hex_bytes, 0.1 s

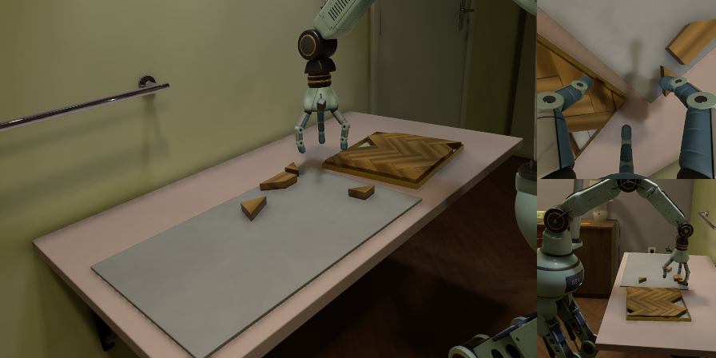R 107 398 1111, 0 99 -12, -83 6 56, 104, tips 0 -60 147, 52 30 147, -52 30 147. Base. Camera 478, -4 40 92, 100 9 0

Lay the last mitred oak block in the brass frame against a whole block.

93C88483D7D77D585543E800800800800800800800800800800800800
